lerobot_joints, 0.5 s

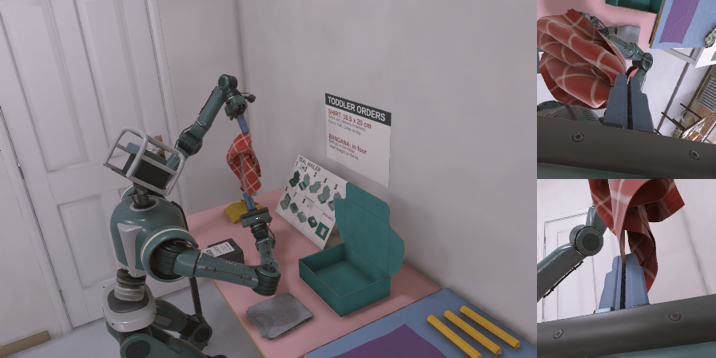R joints 68 30 -90 98 54 59 -156, 430 42 268, 0 67 74, 100 -1 1, 2. L joints 125 12 -54 38 115 -115 55, 460 66 527, 1 -62 -79, -1 -79 62, 2. Torso joints 293. Base. Camera -146 -1478 1055, 37 83 -41, 90 -44 -8
{"right_j1.pos": 68.0, "right_j2.pos": 30.1, "right_j3.pos": -90.2, "right_j4.pos": 97.9, "right_j5.pos": 53.5, "right_j6.pos": 59.2, "right_j7.pos": -156.5, "right_grip.pos": 2, "left_j1.pos": 125.1, "left_j2.pos": 12.1, "left_j3.pos": -54.1, "left_j4.pos": 38.4, "left_j5.pos": 114.5, "left_j6.pos": -115.0, "left_j7.pos": 55.4, "left_grip.pos": 1, "t1.pos": 293.0, "forward.pos": 0.0, "left.pos": 0.0, "turn_left.pos": 0.0}

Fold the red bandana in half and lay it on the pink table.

{"right_j1.pos": 74.7, "right_j2.pos": 36.1, "right_j3.pos": -91.2, "right_j4.pos": 103.4, "right_j5.pos": 53.9, "right_j6.pos": 50.7, "right_j7.pos": -152.2, "right_grip.pos": 0, "left_j1.pos": 123.0, "left_j2.pos": 16.1, "left_j3.pos": -52.2, "left_j4.pos": 42.2, "left_j5.pos": 114.7, "left_j6.pos": -115.6, "left_j7.pos": 49.3, "left_grip.pos": 0, "t1.pos": 292.7, "forward.pos": 0.3, "left.pos": -0.1, "turn_left.pos": 0.0}
